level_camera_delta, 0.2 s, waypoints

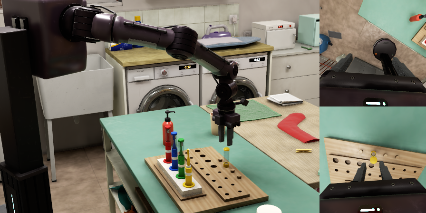R 236 676 1553, 0 100 0, 55 0 -84, 36. L -382 274 1968, 0 100 0, 69 0 -72, 110. Base. Camera 809, -1 32 95, 100 3 0

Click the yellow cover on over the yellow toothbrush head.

R504506500500500499500 L499500499500500500500 B500500500
